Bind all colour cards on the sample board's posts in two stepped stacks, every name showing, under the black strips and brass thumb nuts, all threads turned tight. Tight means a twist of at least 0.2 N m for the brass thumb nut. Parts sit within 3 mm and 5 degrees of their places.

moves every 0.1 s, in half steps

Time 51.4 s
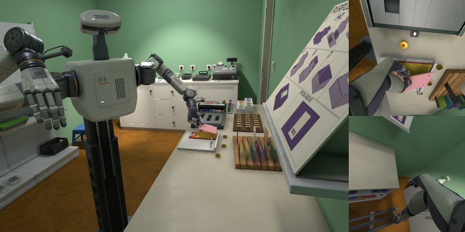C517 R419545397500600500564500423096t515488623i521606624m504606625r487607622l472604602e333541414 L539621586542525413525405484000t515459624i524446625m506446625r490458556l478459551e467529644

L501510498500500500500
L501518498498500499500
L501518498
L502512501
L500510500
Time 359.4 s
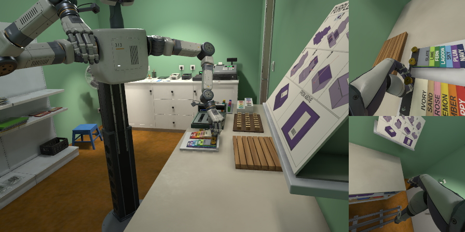C517 R431510442500600500564500423096t515488623i521606624m504606625r487607622l472604602e346507459 L554628566500600500469500595017t516470624i523438625m506437624r490458557l478459551e552515639

L507498497499620502500e510500478
L505500496500622500500
L505500496500620500500
L503500495500622500500
L503500495500622500500t497487496r500499500
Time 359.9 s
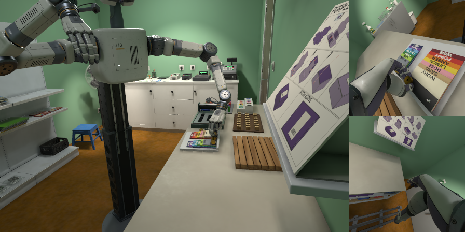C517 R431510442500600500564500423096t515488623i521606624m504606625r487607622l472604602e346506459 L555628566500600500568500573017t516469624i524438625m506436624r490458556l478458551e555517629

L502500494502620501500
L502500494502620501500
L502500494502622501500
L499498494502620501500
L499498494500622500500
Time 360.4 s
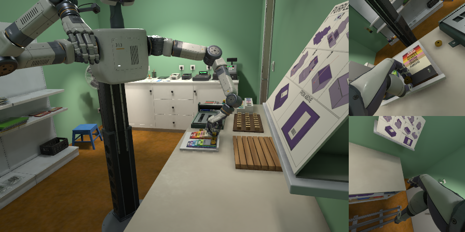C517 R431510442500600500564500423096t515488623i521606624m504606625r487607622l472604602e346506459 L555628566500600500597500476018t515469624i524438625m506436625r490457556l478458551e558521607

L498500496500620500500e498504432
L498500496500620500500e497504446
L497500498503622499500e495506463
L497500498501622498500
L497500498500620500500e498506496
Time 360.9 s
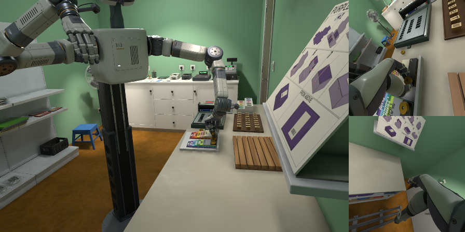C517 R431510441500600500564500423096t515488623i521606624m504606625r487607622l472604602e346506459 L555628566500600500526500403017t514469624i524438625m506435625r490457556l478458551e558521595

L498498499500588500500
L497498501501542498500
hold
hold
hold
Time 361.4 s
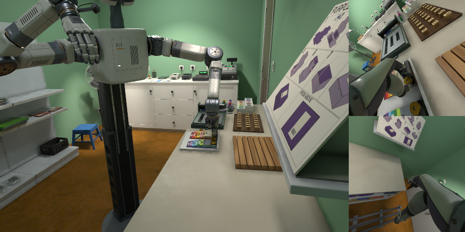C517 R431510441500600500564500423096t515488623i521606624m504606625r487607622l472604602e346506459 L555628566501600500487500401017t514469624i524438625m506435625r490457556l478458551e558522595

L497496501500452500500t500492498i499503499m500504499
L497494501500406500500t500498500i500501500m500501500
L498490499499380502500t500502500i500498500m500499500
L498488499499380502500t500503500i500496500m500497500
L498490499500380500500t501504500i500496500m500495500
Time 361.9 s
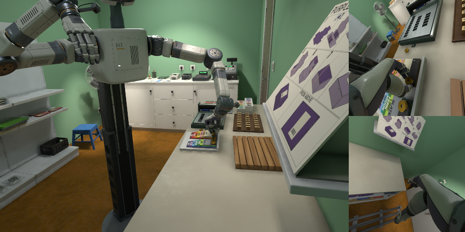C517 R432510442500600500564500423096t515488623i521606624m504606625r487607622l472604602e346506459 L555626566500600500557500418022t514471624i524435625m506434625r490457556l478458551e557524601

L500496500500378500500m500497500
L503498499498380499500i500497500r500501502l500501501
L503500499498380499500t500502500r500503503l501502503e496492576
L502500501498382499500t500501500r500503504l501502506
L501500503498380499500r500501506l500500504
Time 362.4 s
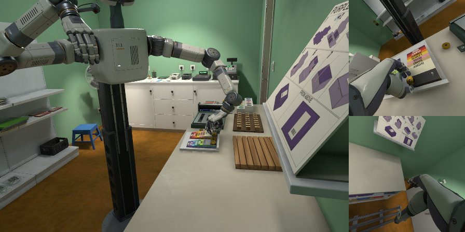C517 R431510442500600500564500423096t515488623i521606624m504606625r487607622l472604602e346507459 L555626565500600501599500510029t514475624i524431625m506431625r490460559l478460554e556524618

L499500502497380501500t501501500l500500502
L499500502497380501500r500501503l500500502
L500500500498380499500r500500502
L500500500498384499500r500500502
L499500502498412499500l501500501
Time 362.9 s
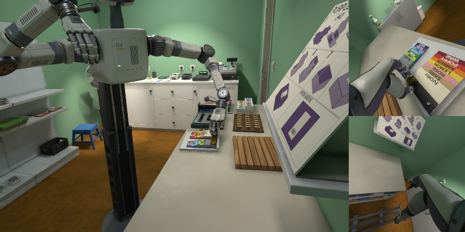C517 R431510442500600500564500423096t515488623i521606624m504606625r487607622l472604602e346507459 L555626565499600501540500592030t515476624i524431625m506431625r490460565l478460558e551518639

L497500501498444499500
L498500499498462499500r500500501l500500501
L498500499500466500500l500501501
L498500499500466500500
L498500496500466500500
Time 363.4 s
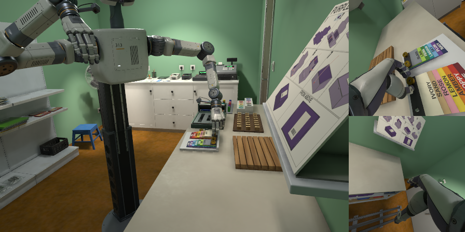C517 R431510442500600500564500423096t515488623i521606624m504606625r487607622l472604602e346507459 L555626566499600500501500600030t515476624i524431625m506431625r490460566l478461559e551514640

L499500497500460500500e523464457
L503498499500446500500e514478471
L501502506503434499500e505498489
L498502506501428498500e498516499
L498502503500412500500e493536507
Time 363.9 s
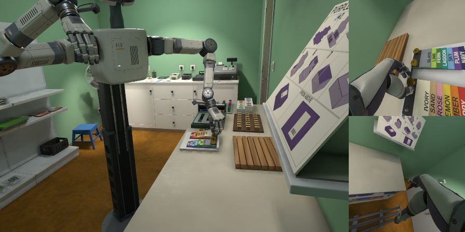C517 R431510442500600500564500423096t515488623i521606624m504606625r487607622l472604602e346507459 L555625565500600499453500589030t515476624i524431625m506431625r490460566l478461559e554510634

L499502502500392500500e493554500
L501502503502380501500
L499500502502378501500
L501500498501380498500
L499504497501378498500
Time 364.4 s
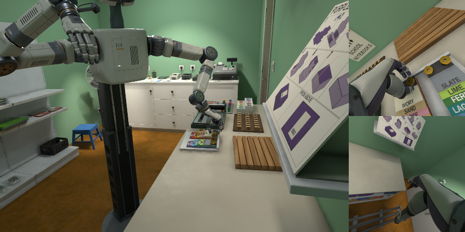C517 R431510442500600500564500423096t515488623i521606624m504606625r487607622l472604602e346507459 L555626566499600499400499508030t515476624i524431625m506431625r490460566l478461559e555523626

L501506498501378498500e503546421
L501506498500378500500
L503506495501380498500
L500508496501384498500e491536451
L500506496500422500500e495518471
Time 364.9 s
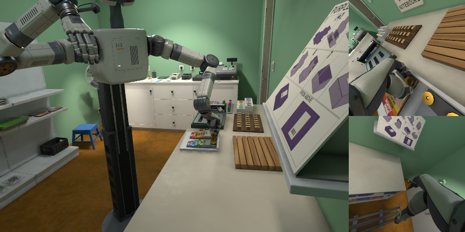C517 R431510442500600500564500423096t515488623i521606624m504606625r487607622l472604602e346507459 L555627566500600500444500417030t515476624i524431625m506431625r490460566l478461559e554534611

L501502498500466500500
hold
hold
hold
Lt500495500i500505500m500504500
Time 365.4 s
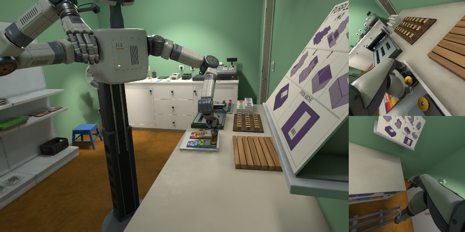C517 R431510442500600500564500423096t515488623i521606624m504606625r487607622l472604602e346507459 L555628566500600500457500410030t515476624i524431625m506431625r490460566l478461559e554535609

hold
Li499505500m500504500
Lt500496500i499503500m500504500
Lt500496499m500502499r500500499
Lt500493498i500504499m500502499r500500497l501499498
L501500498500520500500t501492498m500502499
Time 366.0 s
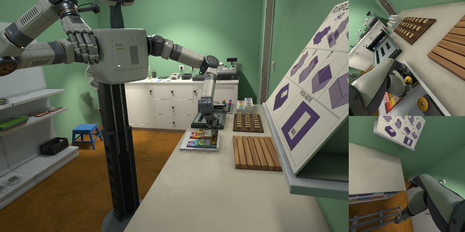C517 R431510442500600500564500423096t515488623i521606624m504606625r487607622l472604602e346507459 L555628566500600500457500410020t515471624i524436626m506436625r490460565l478461559e554535609

L503500499500564500500t501491498m500503499r500500497l501499497
L502500501500600500500t501490498i499505499m500505499r500500497e507474533
L502500501500614500500l500500498
L501500503500616500500t499489497i499504499m500505498r500500497l500500498e506462554
L501500503500616500500t498488496i499505498m500505498l500500498
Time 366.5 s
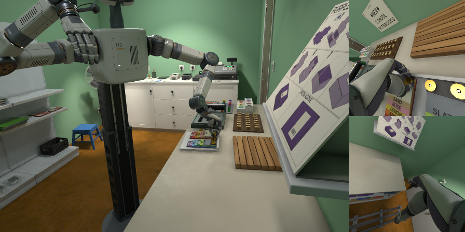C517 R431510442500600500564500423096t515488623i521606624m504606625r487607622l472604602e346507459 L555628565500600500406500467017t517470624i524439625m506437625r490460561l479460555e555529618

L502500501500618500500r500499497l500499498
L503500502498618499500i499504499r500499497l500499498e494452572
L503500502497618501500t498486496l500499498
L503498502499618502500r500499498l500499498
L504498500500618500500
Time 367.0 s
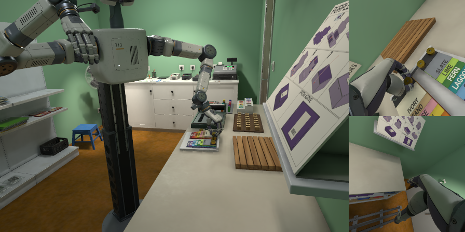C517 R431510442500600500564500423096t515488623i521606624m504606625r487607622l472604602e346507459 L554628565499600500423499564017t517470624i523439625m506437625r490459557l478458552e553518634

L506500502498618499500m500505498r500499499
L506500502498594499500
L506498502500552500500
Lt497488496r499498499
L507500500499502502500
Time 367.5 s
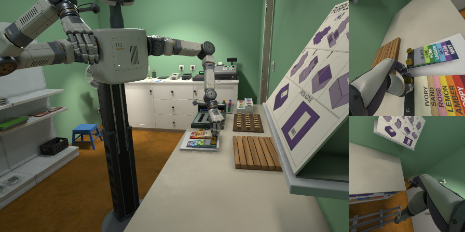C517 R431510442500600500564500423096t515488623i521606624m504606625r487607622l472604602e346507459 L554628566500600501478499597017t517469624i523438625m506437625r490458556l478458551e552514639

hold
hold
L507500497500542500500t496488496
L508500495500586500500
L507498497500608500500
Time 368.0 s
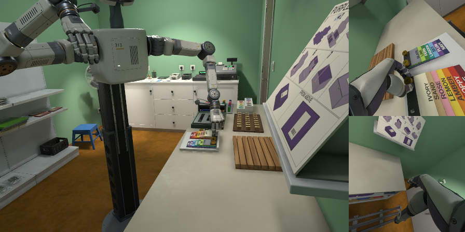C517 R431510442500600500564500423096t515488623i521606624m504606625r487607622l472604602e346507459 L554628566500600500507500600017t516470624i523438625m506437625r490457555l478458551e552514638

L507498497500602500500
L508498495500566500500
L506498494500528500500
hold
hold
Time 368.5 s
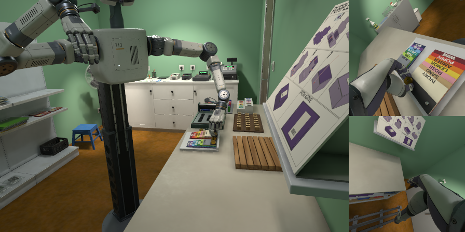C517 R431510442500600500564500423096t515488623i521606624m504606625r487607622l472604602e346507459 L554628566500600500554500584017t516469624i523438625m506437625r490457555l478458551e555515632

Lt495488496i500505498
hold
L506498494
L506498494500522500500
L506498494500564500500
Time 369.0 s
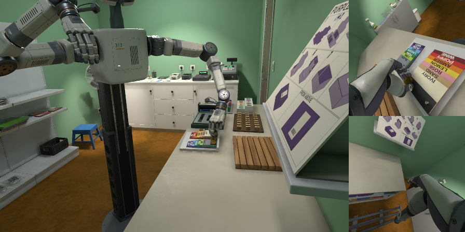C517 R431510442500600500564500423096t515488623i521606624m504606625r487607622l472604602e346507459 L554628566500600500558500582017t515469624i524438625m506436625r490457555l478458551e555516631

L504498493500596500500
L504498493500608500500
L504498493500588500500
L503498492500546500500
hold
